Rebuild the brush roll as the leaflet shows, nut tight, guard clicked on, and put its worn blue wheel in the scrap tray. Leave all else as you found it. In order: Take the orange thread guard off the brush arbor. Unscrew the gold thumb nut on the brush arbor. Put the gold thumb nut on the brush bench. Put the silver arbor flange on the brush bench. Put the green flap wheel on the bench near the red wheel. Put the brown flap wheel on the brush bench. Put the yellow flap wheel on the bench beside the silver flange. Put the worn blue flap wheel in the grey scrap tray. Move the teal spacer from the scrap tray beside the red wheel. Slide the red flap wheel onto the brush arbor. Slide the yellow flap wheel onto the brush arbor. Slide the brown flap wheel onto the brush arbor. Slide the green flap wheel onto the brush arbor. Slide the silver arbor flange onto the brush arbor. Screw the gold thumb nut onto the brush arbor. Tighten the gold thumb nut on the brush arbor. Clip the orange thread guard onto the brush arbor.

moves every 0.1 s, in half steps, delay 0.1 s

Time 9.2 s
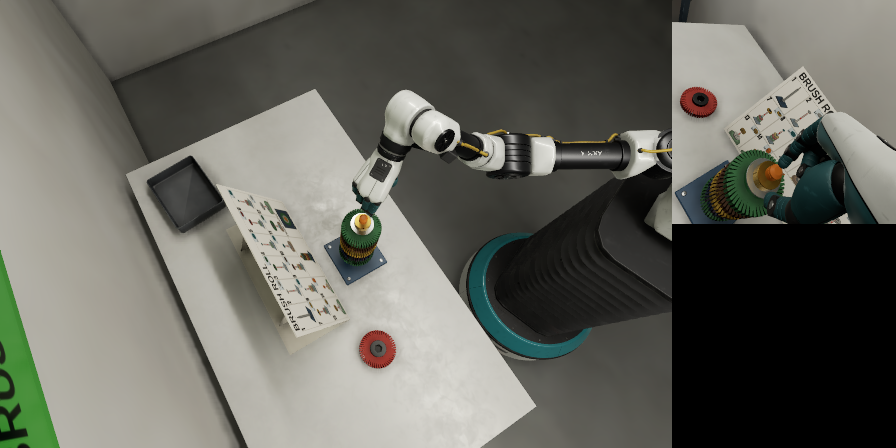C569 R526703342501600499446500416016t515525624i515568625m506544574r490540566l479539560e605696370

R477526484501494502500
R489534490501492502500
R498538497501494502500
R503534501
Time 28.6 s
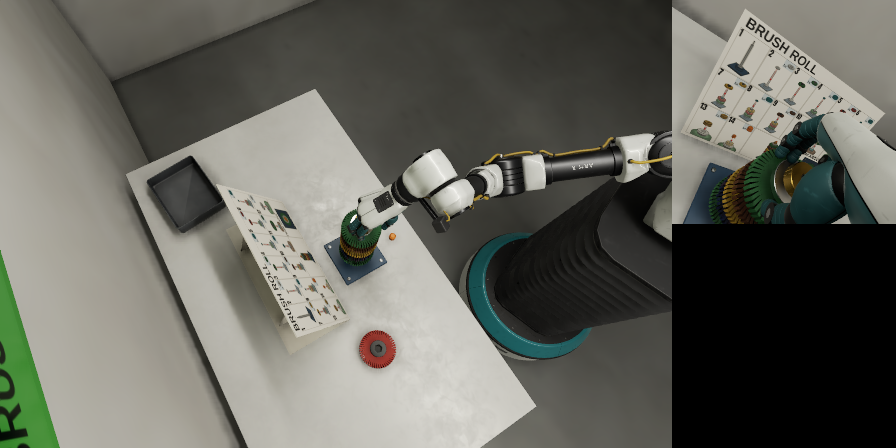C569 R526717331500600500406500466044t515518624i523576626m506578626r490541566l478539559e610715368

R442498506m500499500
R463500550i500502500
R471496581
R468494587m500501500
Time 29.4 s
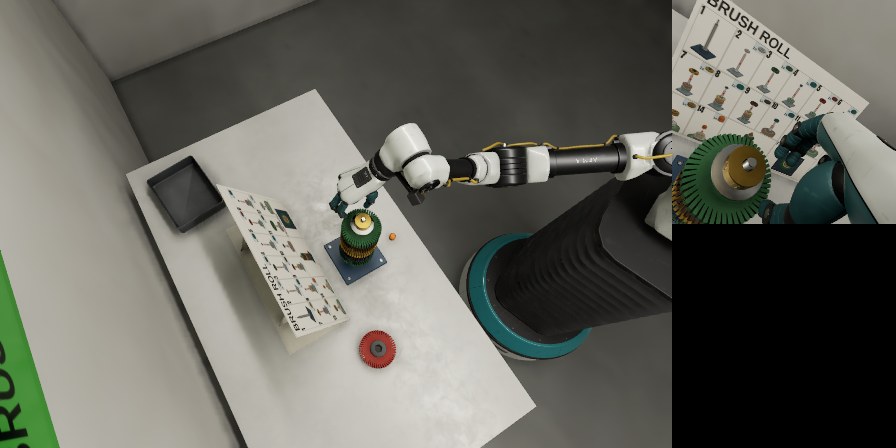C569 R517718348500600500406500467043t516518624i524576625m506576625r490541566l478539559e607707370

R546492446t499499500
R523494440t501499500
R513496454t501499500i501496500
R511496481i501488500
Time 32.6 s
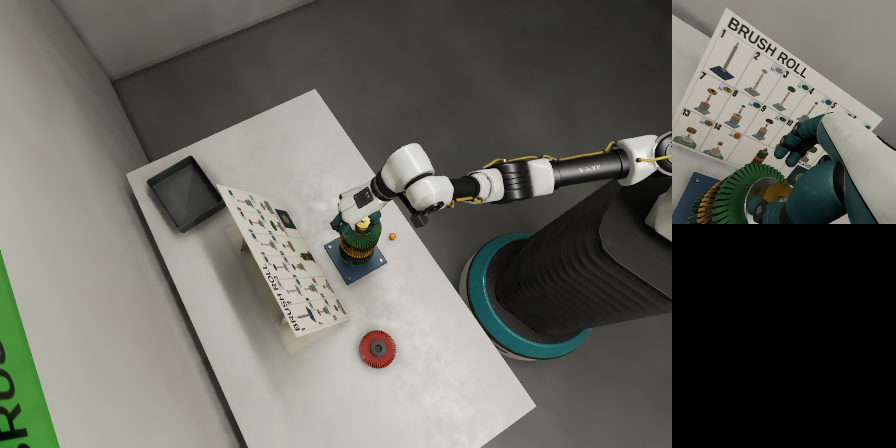C569 R516717336501600499406501466050t530511624i524576625m506575625r490541566l478539559e607706360

R514496565t484514501
R553500537t493511500
R567494504t499503500
R554490458t501500500
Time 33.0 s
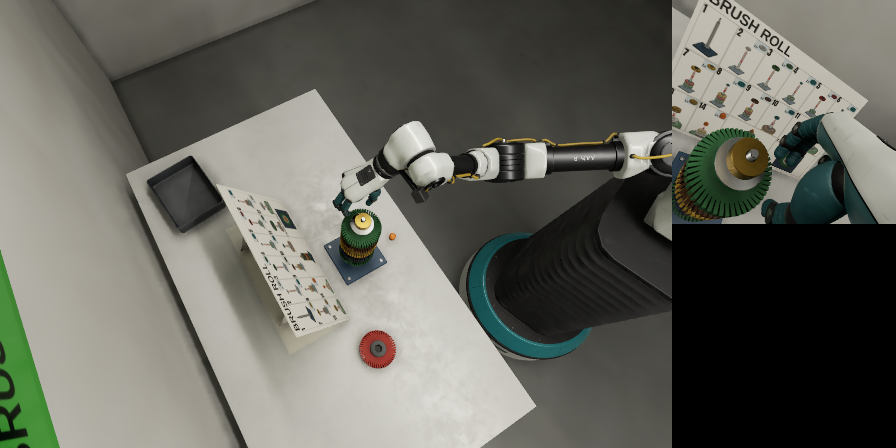C569 R520717349500600500406500467041t513519625i524576625m506576625r490541566l478539559e608709374

R538492426
R540496407t501499500
R530496414i501488500
R490496440i500490499m501489499
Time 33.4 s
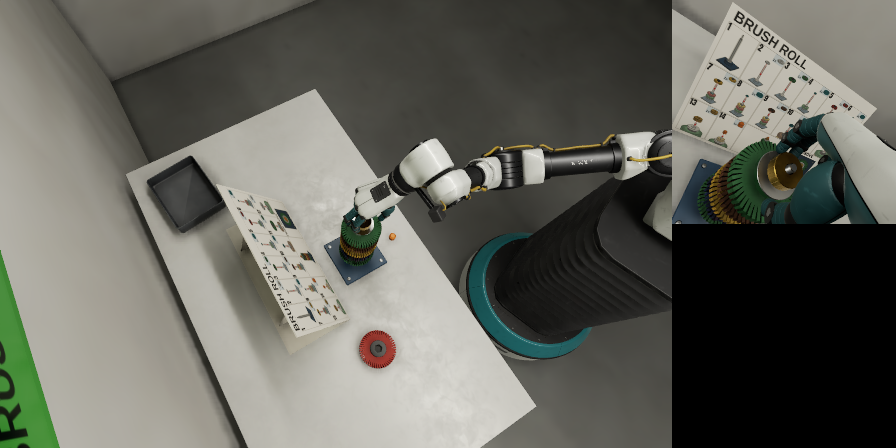C569 R526717335499600500406499467048t515518625i524579626m506585626r490541566l478539559e610713372

R445496467i500498500m500494499
R441498505m500499500
R461500547i500502500
R472496578
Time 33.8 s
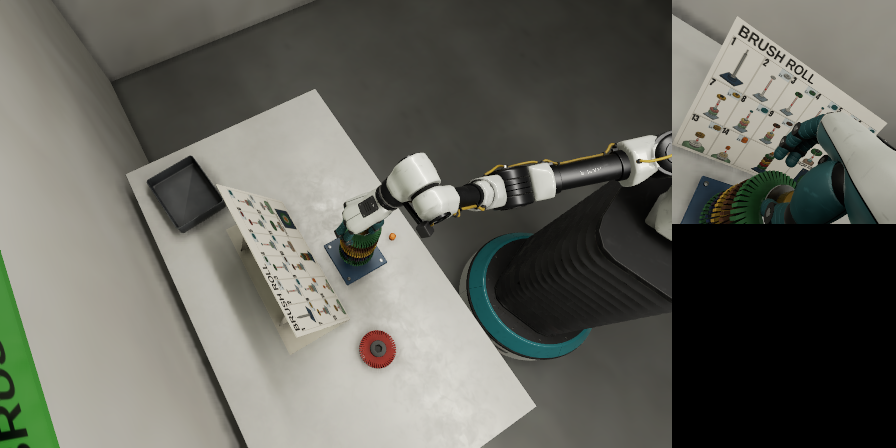C569 R518717331501600500406501466042t516518625i524575626m506575625r490541566l478539559e608708356

R470494586
R484496575t485505500
R514498543t488516499
R541500493t497506499
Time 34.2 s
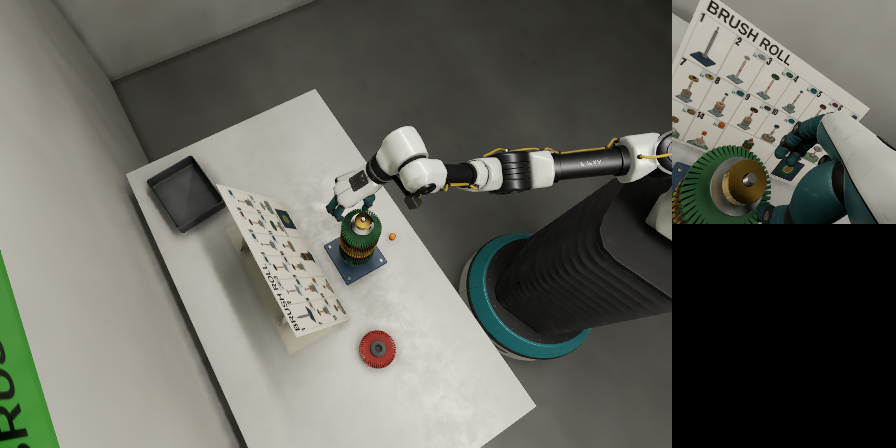C569 R514717346500600500406500466045t515516625i524576625m506575625r490541566l478539559e606704364

R546492453t500501500
R533492448t502499500
hold
R504496495t501499500
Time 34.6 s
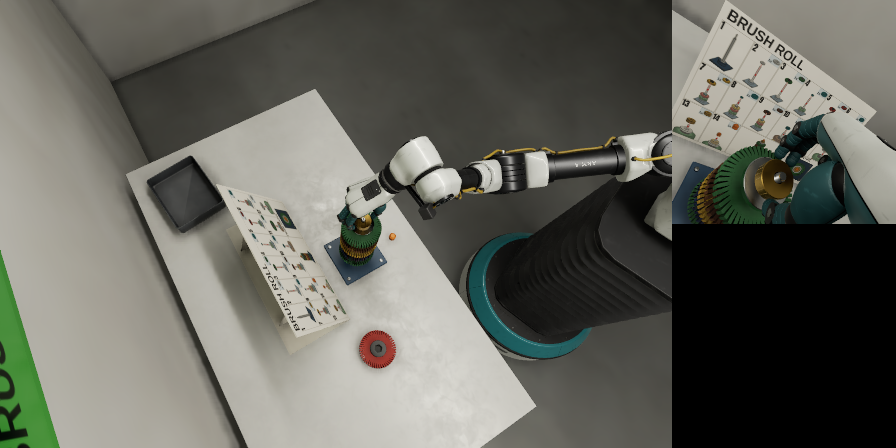C569 R521717338500600500406500466042t514518624i524576625m506575625r490541566l478539559e608710368

hold
hold
hold
hold
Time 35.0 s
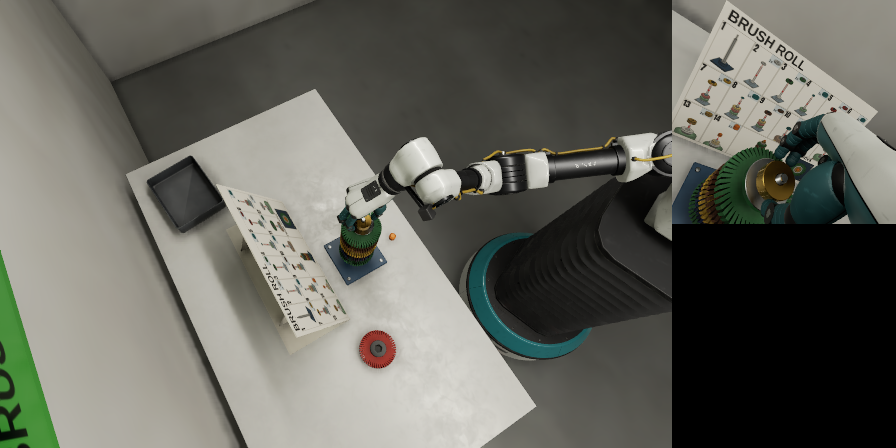C569 R520717339500600500406500466043t515518624i524576625m506575625r490541566l478539559e608710367

R506494498
hold
R506496501
hold
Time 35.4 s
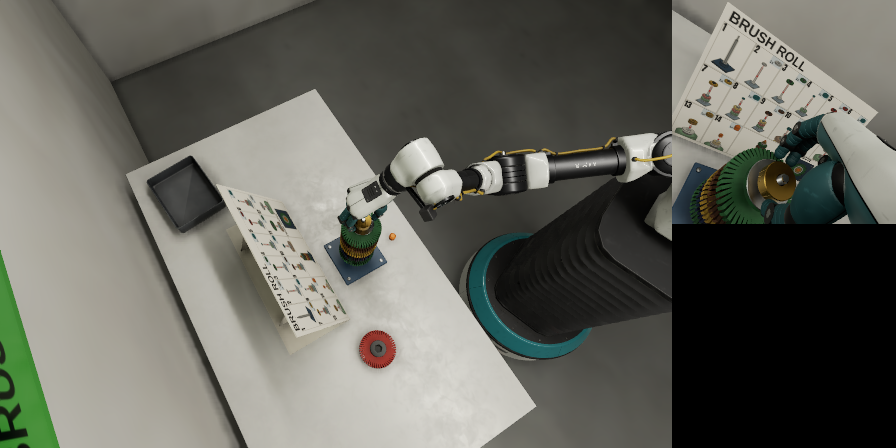C569 R521717338500600500406500466043t515518624i524576625m506575625r490541566l478539559e608710367

hold
Rt500502500i500498500m500497500
Rt500509500i500491500m500492500
Rt500505500i500498500m500498499
Rt500500501i500495500m500495500
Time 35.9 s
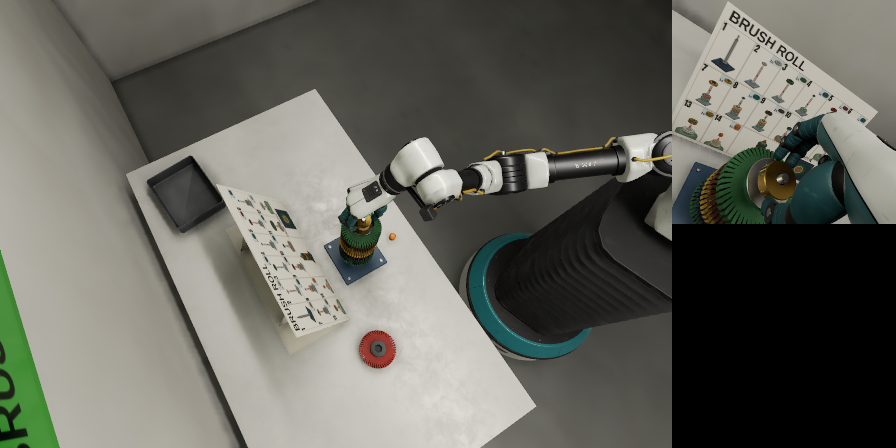C569 R521717338500600500406500466037t515520624i524573625m506572626r490541566l478539559e608711367

Rt500502500i500499500m500497500
Rt501508499i499495500m500494499r500500499l501500499
Rt501515497i499494499m500493498r500500497l501500497
Rt501516496i499494498m500493497
Rt501517496i499492498m500491497r500500497l501500497
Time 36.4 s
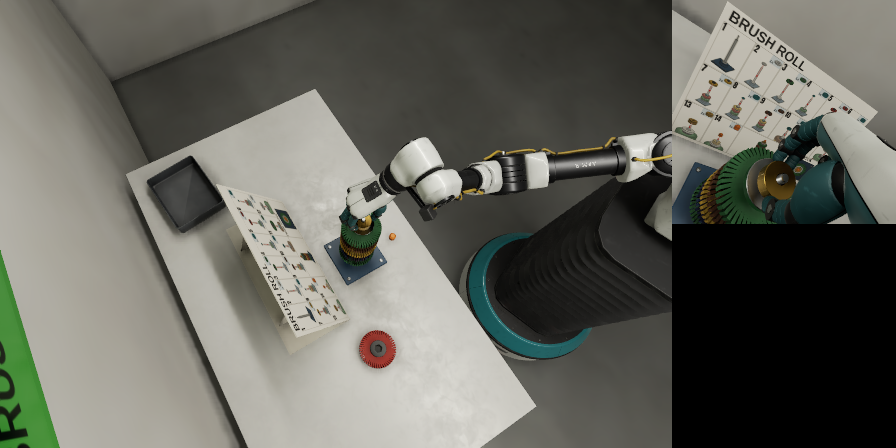C569 R521717338500600500406500466033t515522625i524569626m506570626r491541565l479539558e608710367

R503494501500488500500r499500497l501500498
R503492501500474500500t501515497l500500498
R503492501500464500500r500500497l500500498
R506490501498460501500
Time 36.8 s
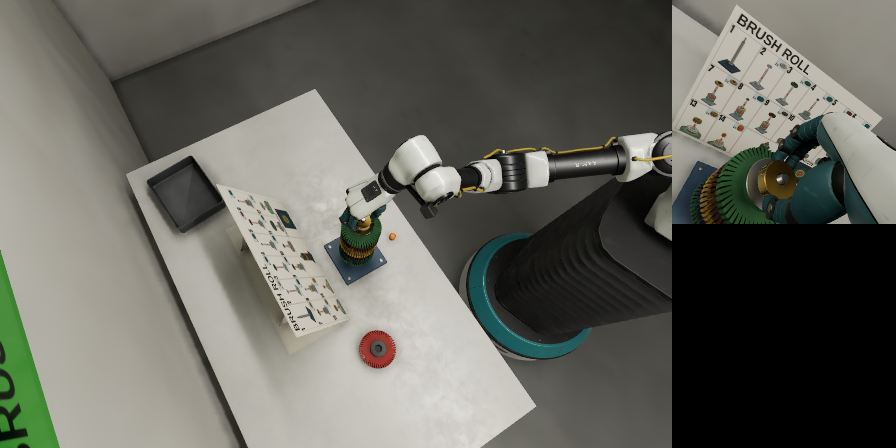C569 R521717338500600500409500459032t515522624i524569625m507570625r490540561l479539555e608709368

R506486501498460501500r500501497l500501498
R506478501498460501500
R504466500500472500500
R504452500r500501498l500501499
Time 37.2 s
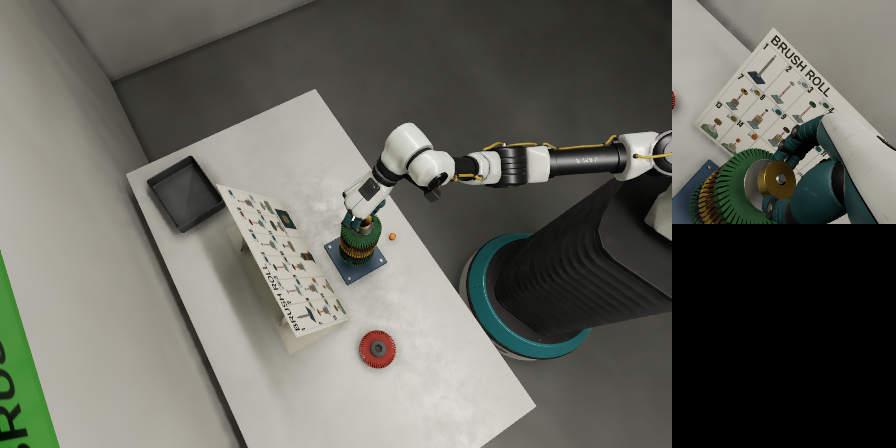C569 R521715339500600500424500435032t515522625i524569625m507570625r490541558l479540552e607705369

R510450493500504500500
R517458489500516500500
R531478478500518500500r499501499l500501499
R545498466501516502500
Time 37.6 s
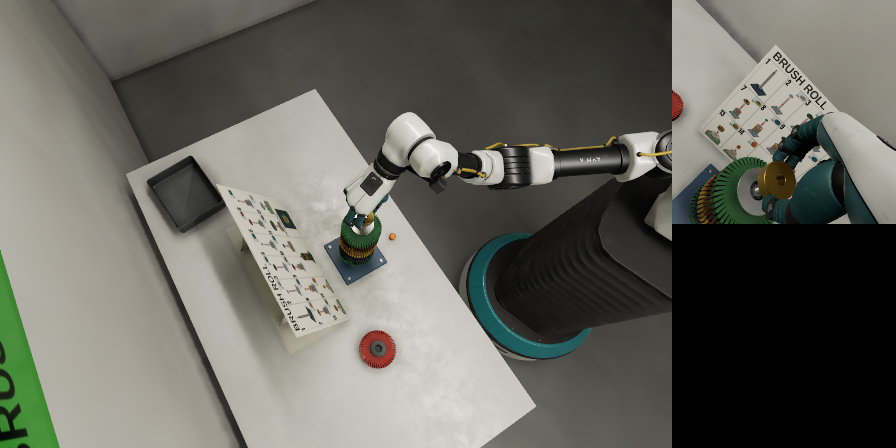C569 R522707337500600500424500434032t515522625i524569625m507570625r490542556l478541551e605700365

R561524458500512500500
R570544457500510500500
R573562462500508500500
R572572468500508500500
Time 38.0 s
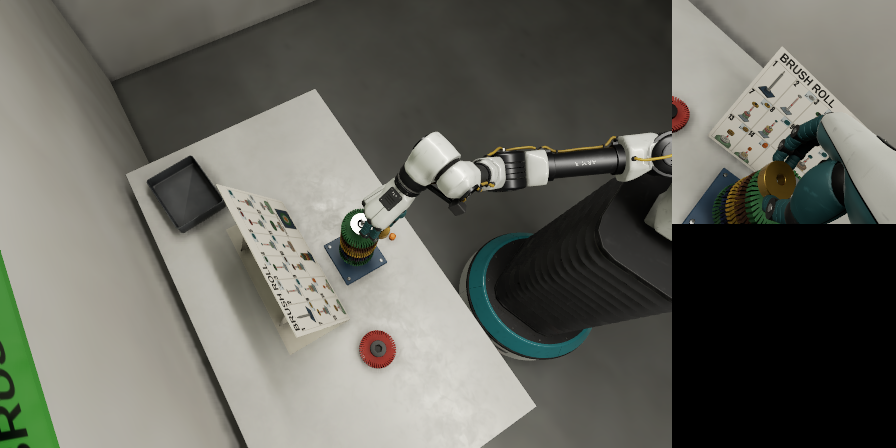C569 R532711330500600500419500442032t515522625i524569625m507570625r489543556l478542551e609711370

R570582476499510498500
R566588484499512498500
R561590494499514498500
R556592502499516498500
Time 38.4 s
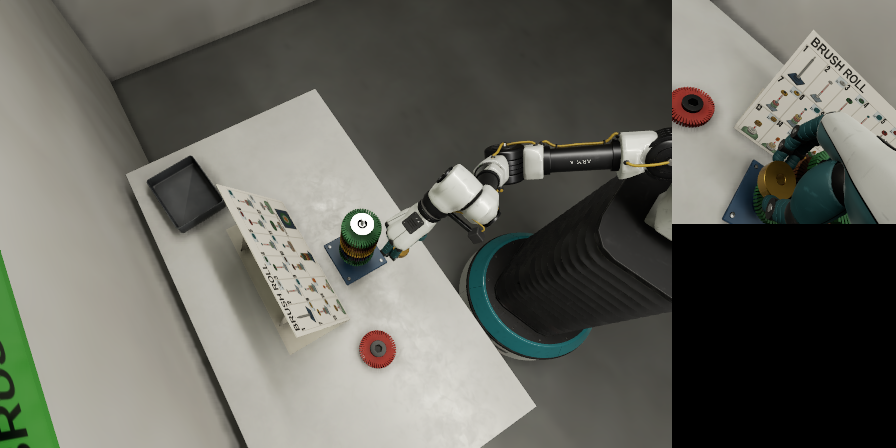C569 R546728324499600500415500448032t515522625i524569625m507570625r489543556l478542551e616723383

R550598511499520498500
R542598518500522500500
R537598524500524500500
R530598528500524500500
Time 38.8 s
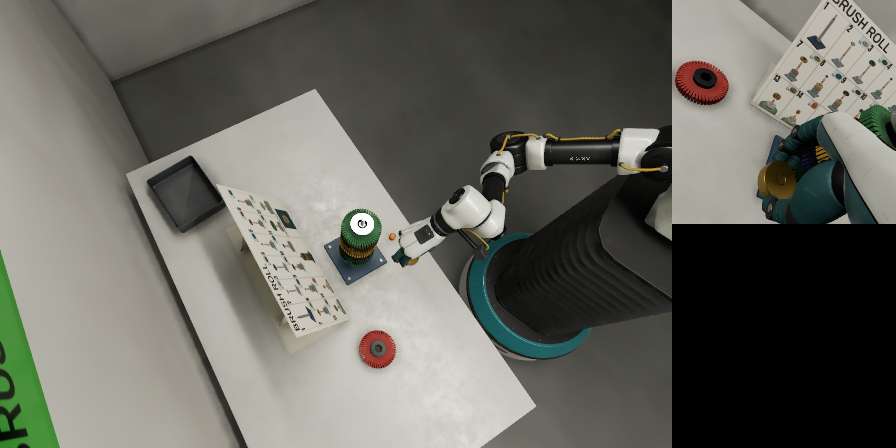C569 R555748326500600500408500460032t515522625i524569625m507570625r489543556l478542551e625730394

R524598530500524500500
R517594527502524499500
R512582518502520499500
R507564510500514500500
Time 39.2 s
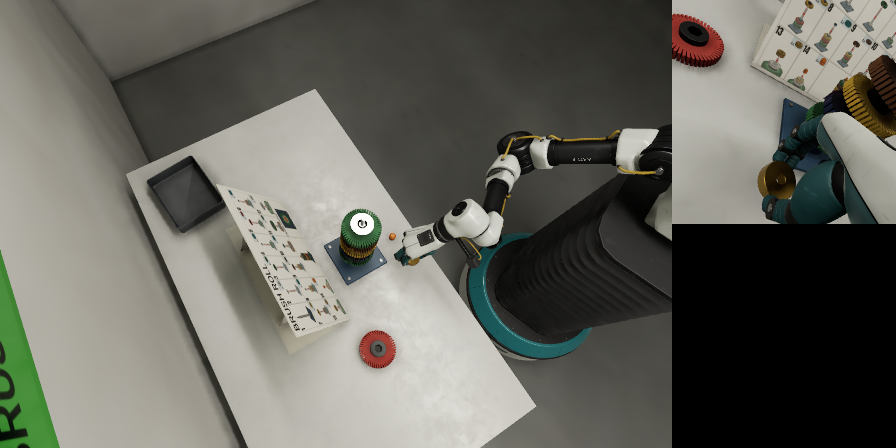C569 R560768331500600500403500476032t515522625i524569625m507570625r489543556l478542551e635738398

R503548505500508500500
R504540502
R503524501
R502510499t500516497i500493499m499492498r500501500
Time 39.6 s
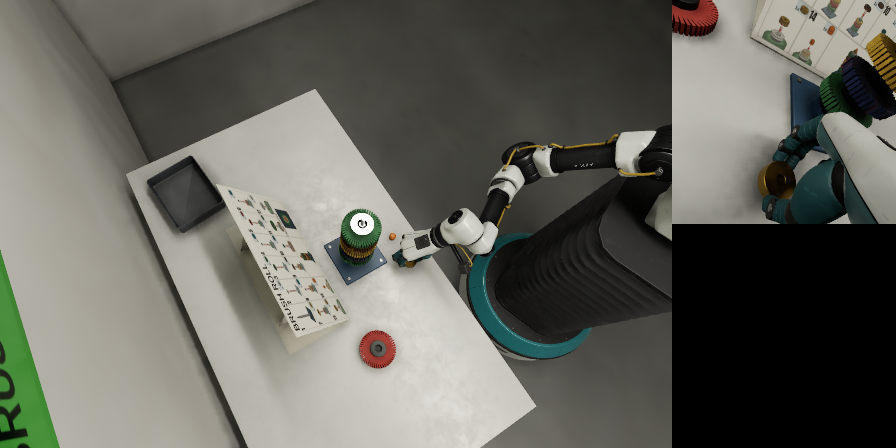C569 R561780333501600500402501483032t515522625i524569625m507570625r489543556l478542551e641745395

hold
hold
hold
Rt500511498i499496499m500495499
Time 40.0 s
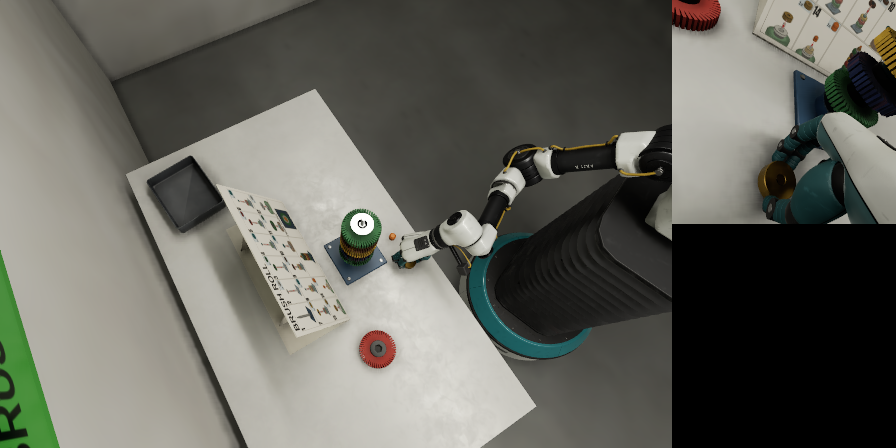C569 R561782333501600500402501483032t515522625i524569626m506570626r490543556l478542551e641746394

R503496501t500502500i500499500m500499500
R503494501t500498500i500502500m500502500
R502488499t500496500i500504500m500504500
R502464499501496502500t500494500i500508500m500506500r500499501l500500501
R502434496499490503500t500483499i500519499m500517499r500498503l500498504
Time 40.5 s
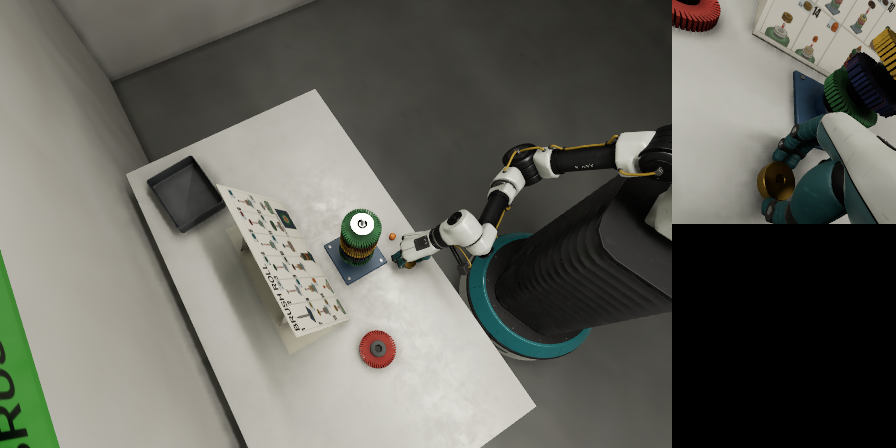C569 R561781333501600500402501482039t514519625i524572626m506573626r490543556l478542551e641746394

R499406487500484500500t500487499i499515499m500514499r501497504l500499503
R495390474500480500500r500499506l501499504
R489384464500482500500t501498500r500499504l501500502
R483388459500488500500l501498504
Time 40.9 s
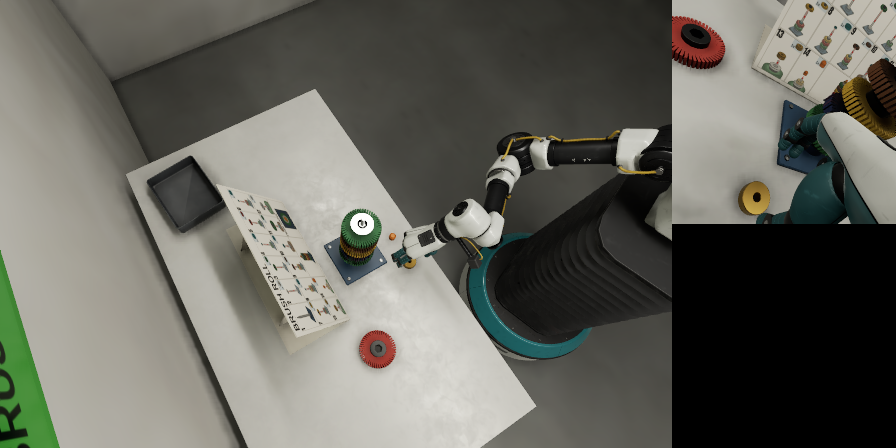C569 R560762329500600500404500471068t514505624i524588625m506588625r490541561l478540555e633737398

R473388458r500500502
R463390462r500500502l501499503
R452392474r500500502
R442396488r500500502l500500501
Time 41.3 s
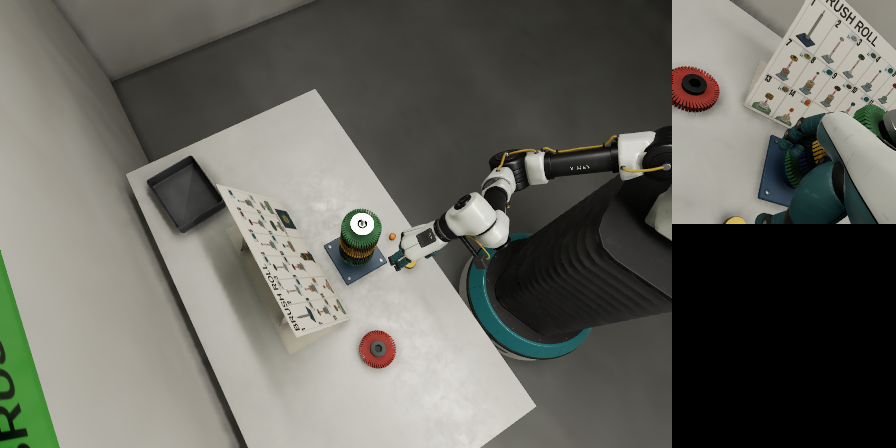C569 R553741322500600500405500468068t515505624i523588625m506588625r490540564l479539559e624735383

R435402506
R430406521
R426414536
R425424546
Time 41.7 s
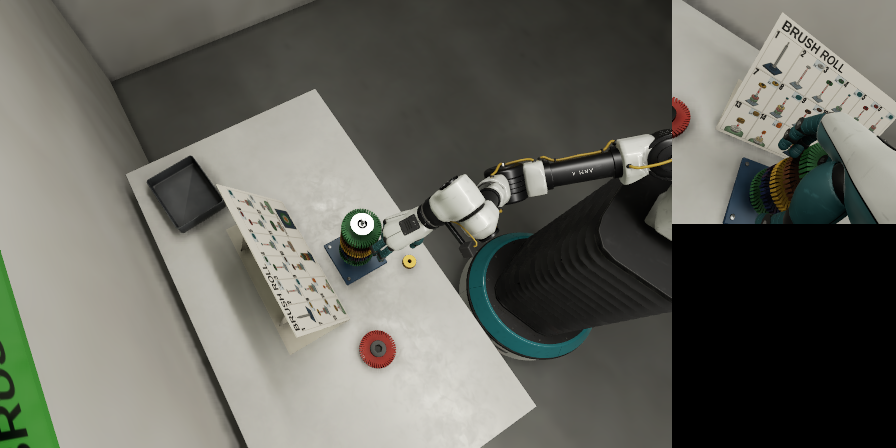C569 R539722324501600500405501468068t515505624i523588625m506588625r490540566l478539559e615725368

R425436558501498502500
R432450561501496502500
R448474553
R466496536
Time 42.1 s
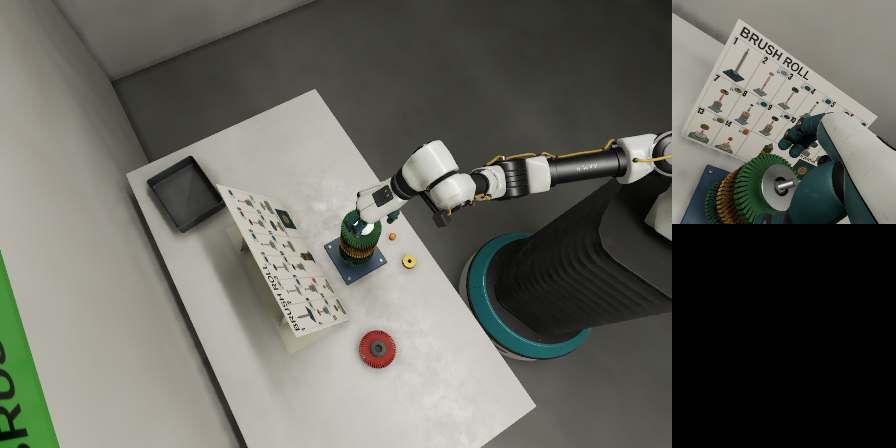C569 R525711335501600500406501466068t515505624i523588625m506588625r490540566l478539559e608711364

R484520520499500503500
R495538508
R501548502
R503546501
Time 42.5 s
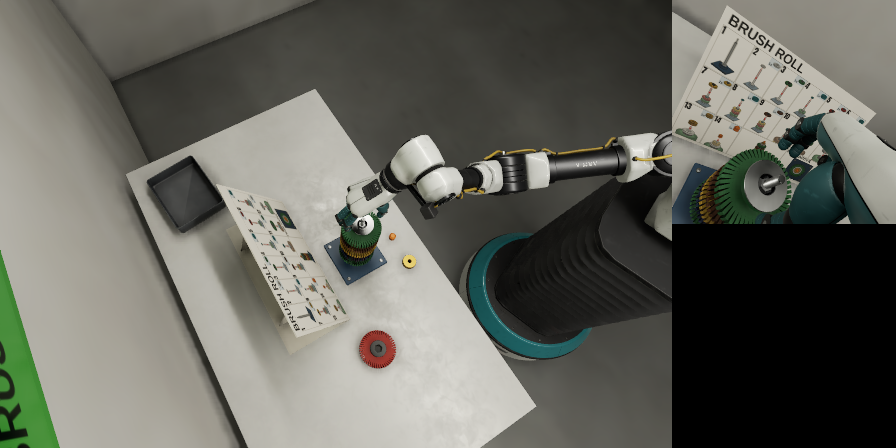C569 R521716338500600500406500466068t515505624i523588625m506588625r490540566l478539559e608709366

R504528502
R504508500
R504496500
hold
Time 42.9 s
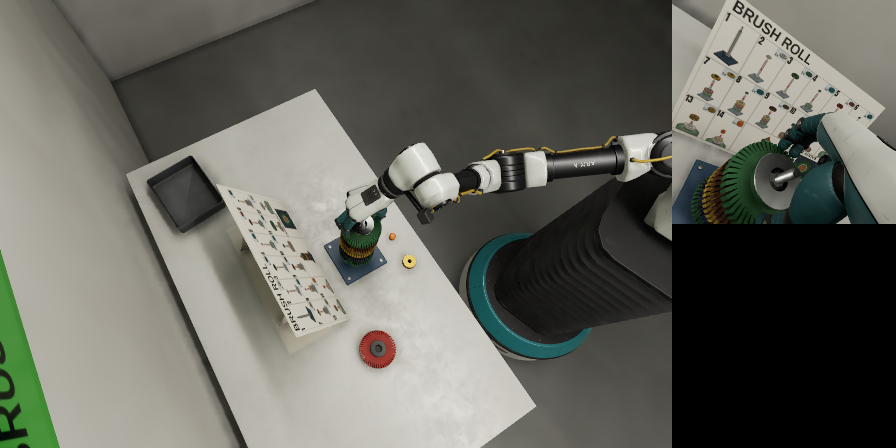C569 R521722339500600500406500466068t515505624i523588625m506588625r490540566l478539559e609713370

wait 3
R504496502
hold
R503496501
hold
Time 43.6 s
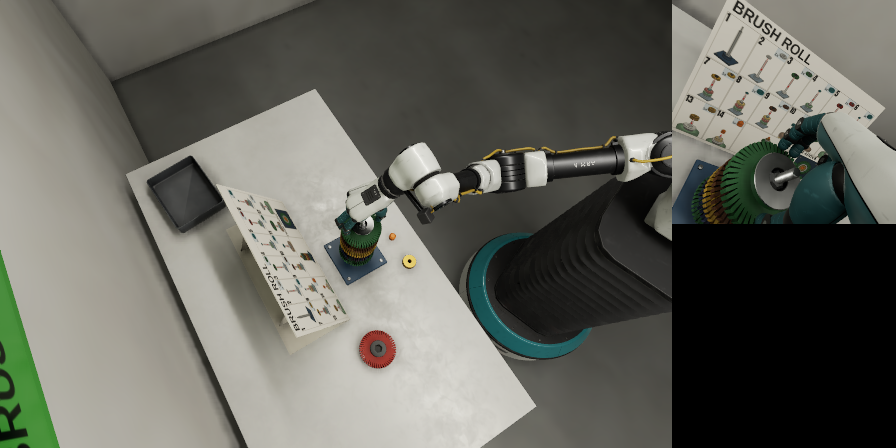C569 R521722339500600500406500466068t515505624i523588625m506588625r490540566l478539559e609713370

hold
hold
Rt500512500i500486500m500488500
hold
Rt500511500i500487500m500488500
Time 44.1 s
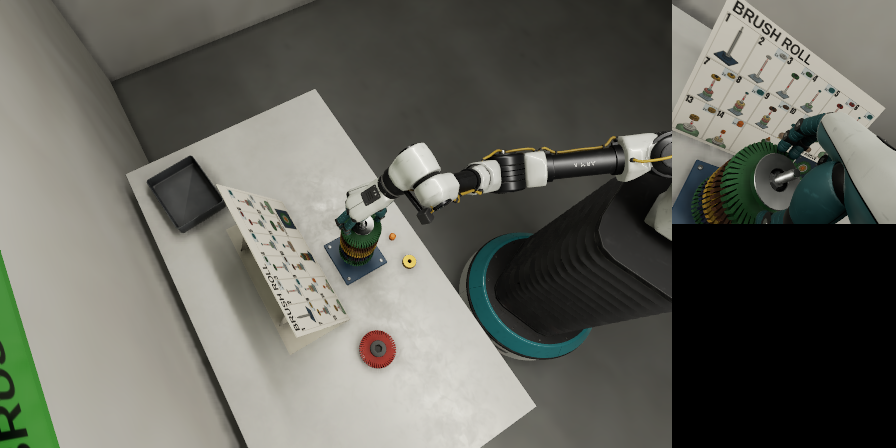C569 R521722339500600500406500466056t515510625i524581625m506582625r490540566l478539559e609713370

Rt500502500i500499500m501500500
Rt500511499i499496500m500498499r500500498l501501499
Rt501520497i499493499m500494498r500500497l501500497
R504492502t501522497i499490499m500491498l501500497
R503488501t502522496i499487498m500488497r500500497l501500497
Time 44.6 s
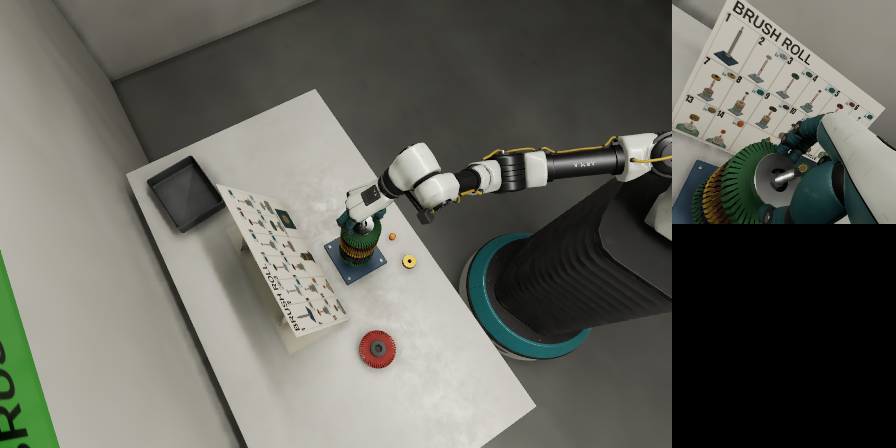C569 R521722339500600500406500466050t515514624i524579625m506579625r490540564l479539557e609713370

R503470501i499486498r500500497
R504444500t501522496l500500498
R506428498r500500497l500500498
R508424495500502500500
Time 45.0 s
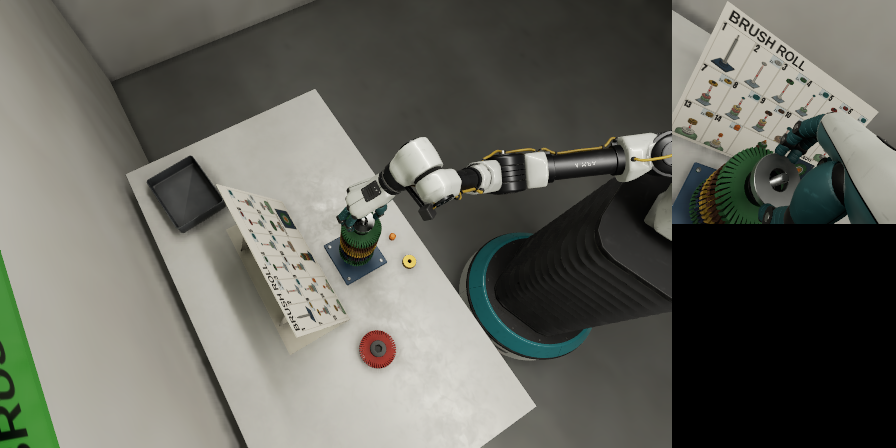C569 R521715339500600500406500466050t515513624i524578625m506579625r490540561l479539555e608711368

R512438482r500501497l500501498
R521456463500502500500
R528486441
R538514423t502523496r500501499l500501499
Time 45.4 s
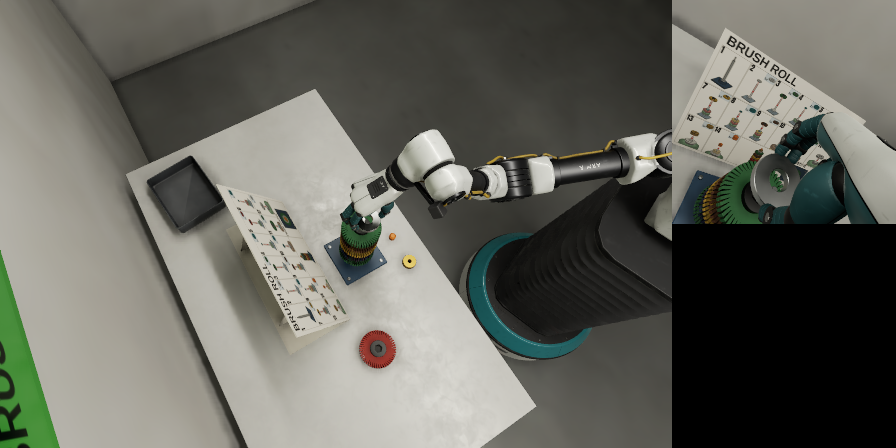C569 R523705334500600500406500467050t515513624i524578625m506579625r490541557l479540552e607705360

R538540416
R536562419
R528580429500498500500r499501499l500501499
R521590441
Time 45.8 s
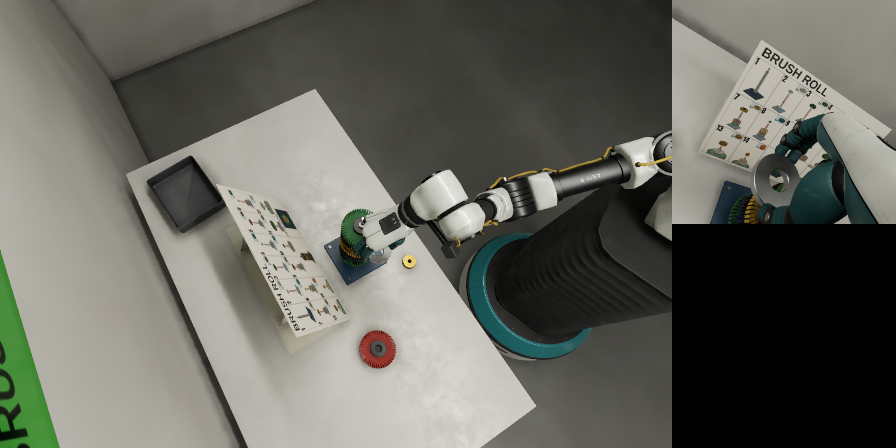C569 R529715317500600500406500467050t516513624i524578625m506579625r490542557l478541552e610713351

R516596451
R512602459
R506608470
R500608478
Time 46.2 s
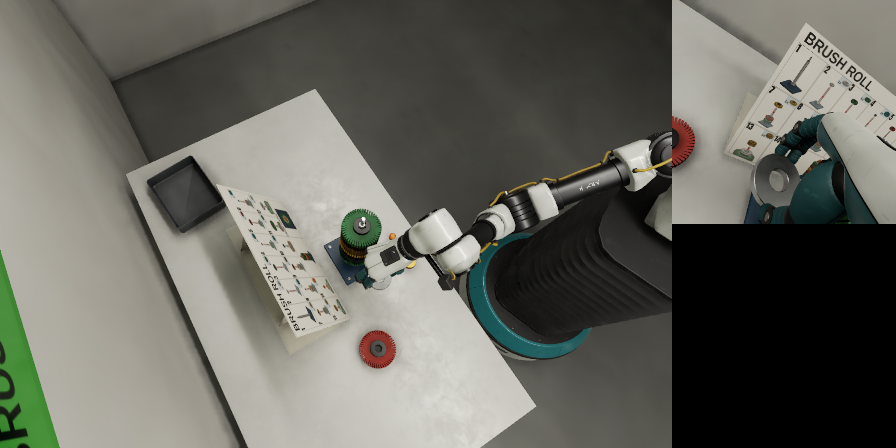C569 R531736308500600500406500466050t516513624i524578625m506579625r490542556l478542551e617724348

R497610488
R494610494
R494608499
R494604502
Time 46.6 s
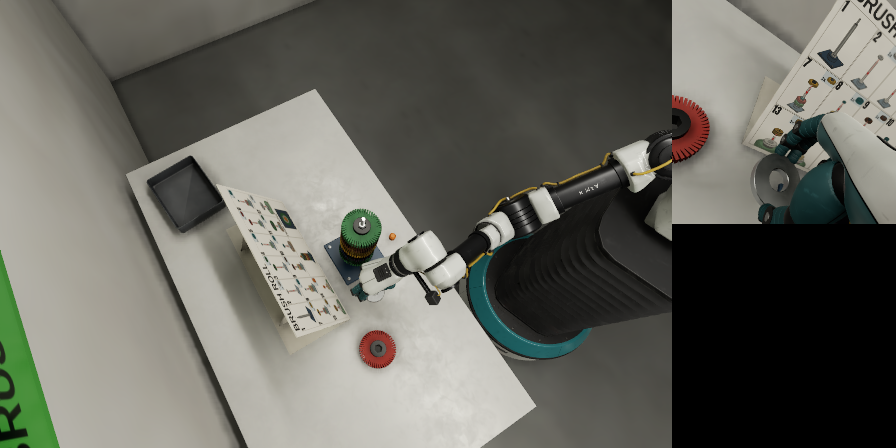C569 R530759305501600500406500466050t516513624i524578625m506579625r490542556l478542551e622731348

R495592503
R498572504
R499554503
R501540502
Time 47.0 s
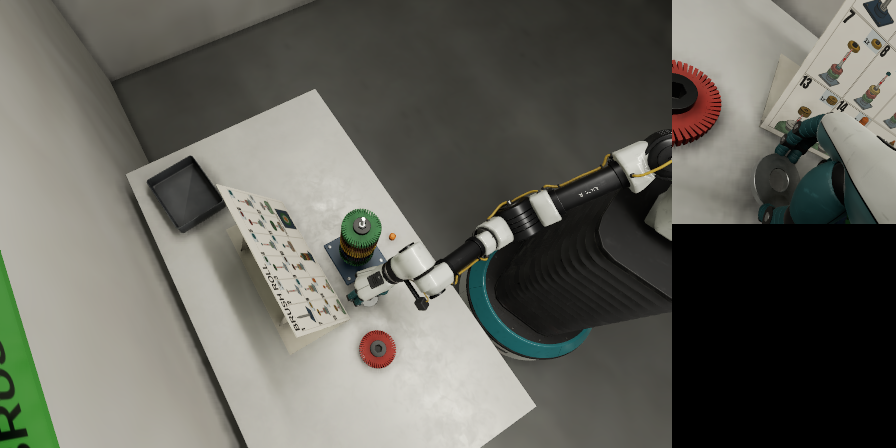C569 R529777306501600500406500466050t516513624i524578625m506579625r490542556l478542551e624734348

R503526501
R503510501
hold
hold
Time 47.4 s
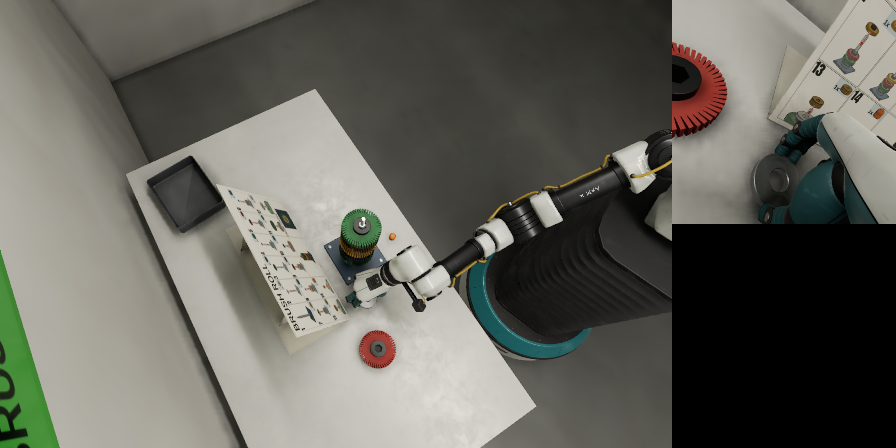C569 R528782306500600500406500466050t516513624i524578625m506578625r490542556l478542551e625735347

Rt502517498i499491499m500492499r500501500
Rt501506500i499497500m500497500
R504494500t500499500i500501500m500501500r500499500
R504490500t499497500i500503500m500503500r500499500
R503476501t499496500i500505500m500506500
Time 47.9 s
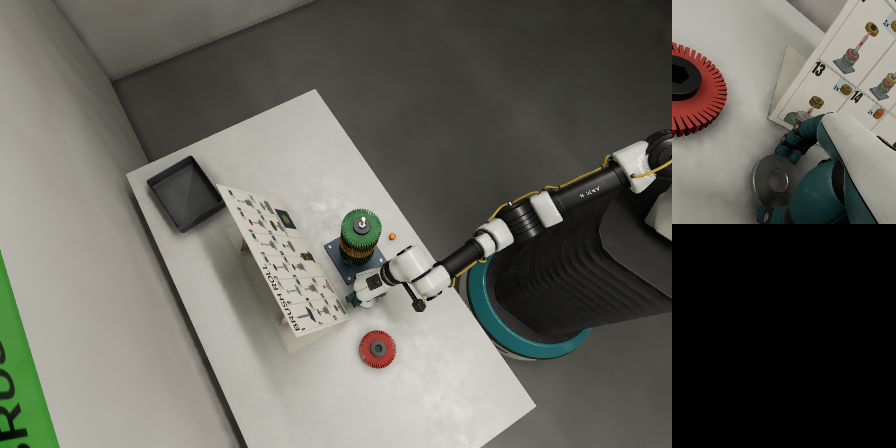C569 R529782306500600500406500466052t516512625i524579626m506579625r490543556l478542551e625735347

R503462501t499492500i500510500m500509500r500499504l500498504
R503456501t500495500i500507500m500507500l500499503
R503458501r500499507l501498506
R501470502l501500503
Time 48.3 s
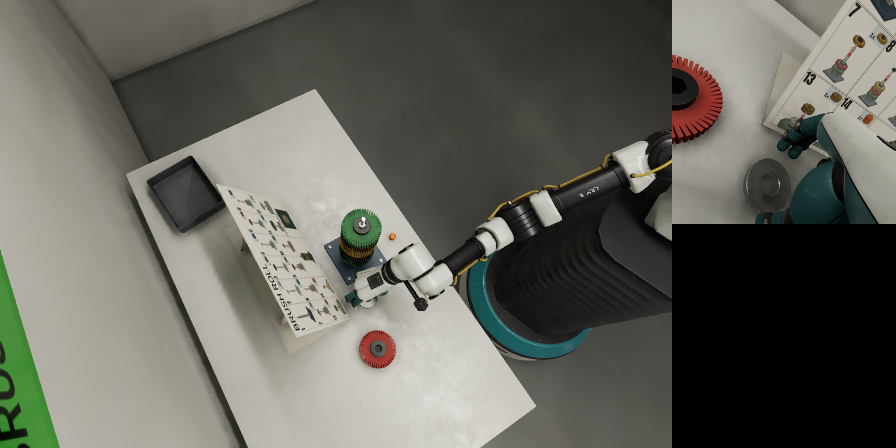C569 R529777306500600500406500466068t515505625i524588626m506588625r490541559l478540554e625735348

Rr500500504l500500503
Rr500500502l500500502
Rr500500502
hold
Ri499501500m500499500
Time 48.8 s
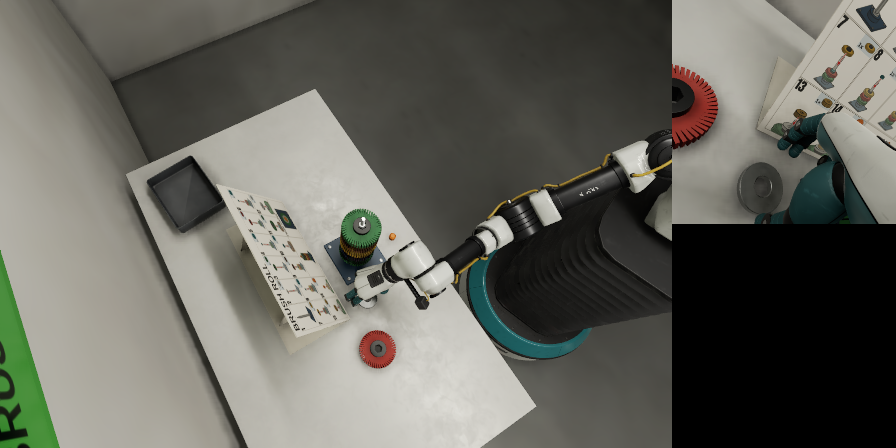C569 R528774306500600500406500466068t515505625i524588626m506588625r490540566l478540558e624734348

Rt499496500i497506500m499489498
Rt500490500i495512500m498467481
Rt500486499i494512499m499460463l501500501
Rt500488498i494511498m501472457
Rm501488472
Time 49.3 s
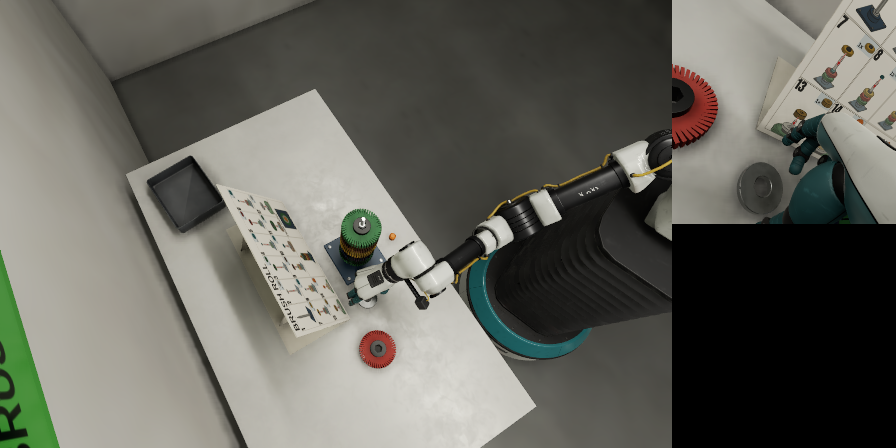C569 R528774306500600500406500466067t515495625i519600625m505556606r490540566l478540559e624734348

hold
Rm501498494
Rt500499500
Rm500500497l500499500
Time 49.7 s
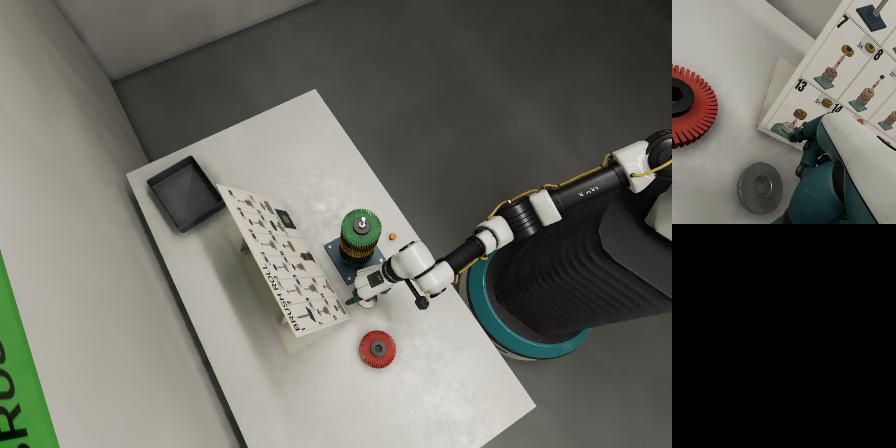C569 R528774306500600500406500466071t515488623i515606624m506544577r490540566l479540559e624734348

hold
R503486498497500499500t500517502i499488502
R506470494493500497500
R506442487491502497500i500488501
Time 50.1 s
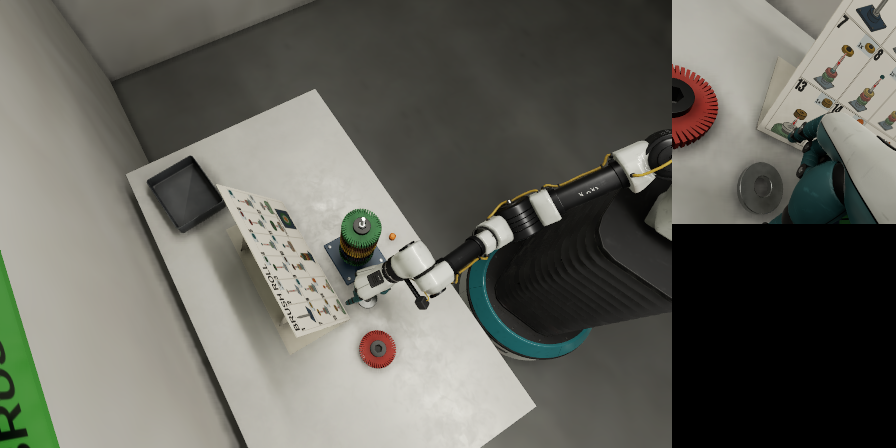C569 R529774305500600499406500466067t515491624i515603625m506544574r490540566l479539559e624734348

R507416478488504496500t500509500i500489500
R507396474486504497500t500509500i500490500
R508386476487502494500t500504500i500491500
R506380484487502494500t500503500i500497500
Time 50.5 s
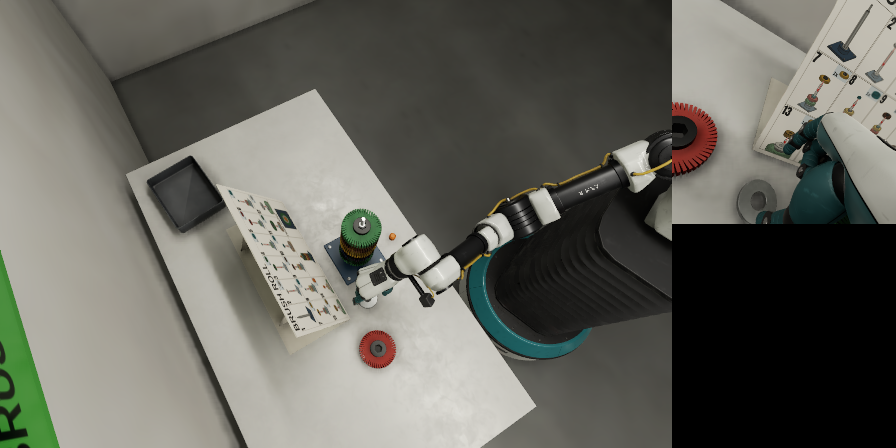C569 R529759301502600491405499468041t515509625i515586626m506544574r490540566l479539559e622731348

R503378493488502496500i500498500
R498380508488502496500
R496382524488502496500t500499500i500499500
R492386543488502496500t501506499i501491499m500500499r500500499l500501499
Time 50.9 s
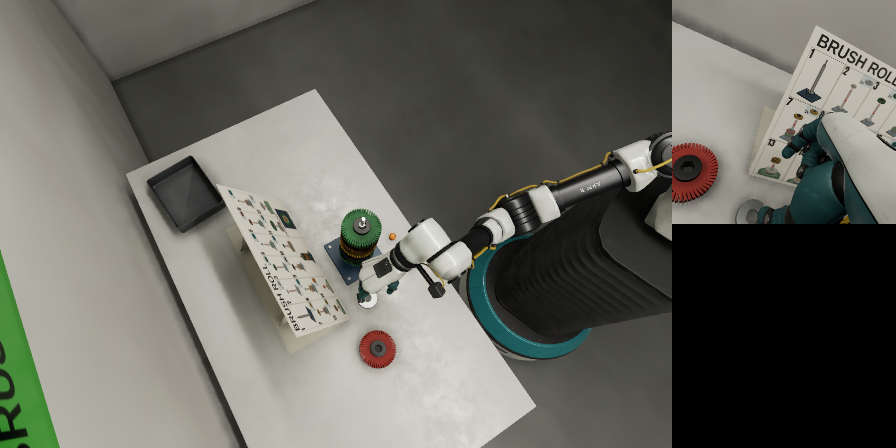C569 R529736299505598483405500470036t515511625i515582626m506544574r490540566l479539559e616723346

R489398560488502496500t500502499i500496499m501500500r500499500l500501500
R485412579487502494500t501511499i501490499m500500498r500500498l500500499
R480428594487502494500t500498500i500505500m500500501r500500501l500500501
R478448605488502496500
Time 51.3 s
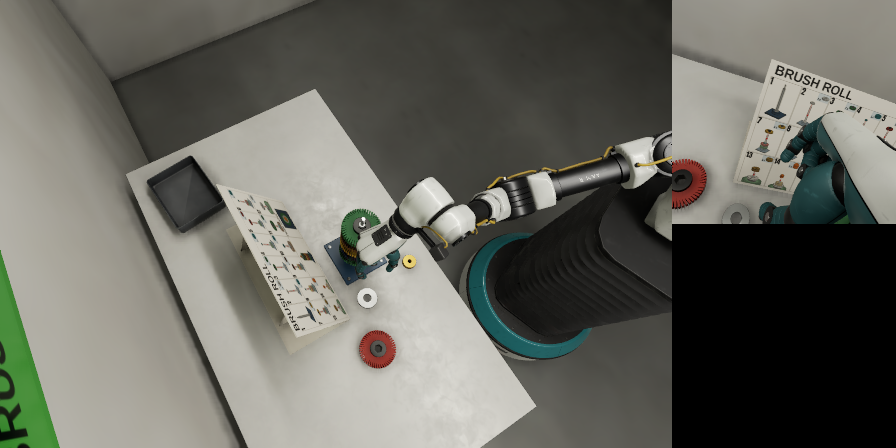C569 R527716310508596474404500471029t515516624i515575625m506544574r490540565l478539559e610713354

R478462612488502496500m500500501
R478480617488502496500
R476494618486502497500
R478510610486502497500
